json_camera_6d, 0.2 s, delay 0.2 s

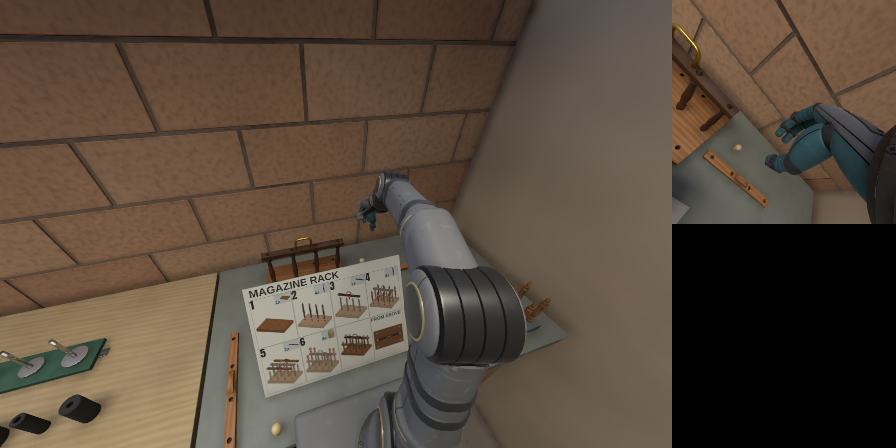R 101 -1 690, 10 74 66, -28 -61 74, 28, tips 13 19 104, 20 59 105, 5 59 105. Base. Camera 720, 0 -79 -61
{"arm": {"position": [0.101, -0.001, 0.690], "rotation": [-0.954, 0.263, -0.145, -0.282, -0.615, 0.737], "gripper": 0.028, "thumb": [0.013, 0.019, 0.104], "index": [0.020, 0.059, 0.105], "middle": [0.005, 0.059, 0.105]}, "base": [0.000, 0.000, 0.000]}

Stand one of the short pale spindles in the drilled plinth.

{"arm": {"position": [0.217, 0.033, 0.671], "rotation": [-0.959, 0.180, -0.219, -0.283, -0.623, 0.729], "gripper": 0.028, "thumb": [0.013, 0.019, 0.104], "index": [0.021, 0.059, 0.106], "middle": [0.005, 0.059, 0.105]}, "base": [0.000, 0.000, 0.000]}
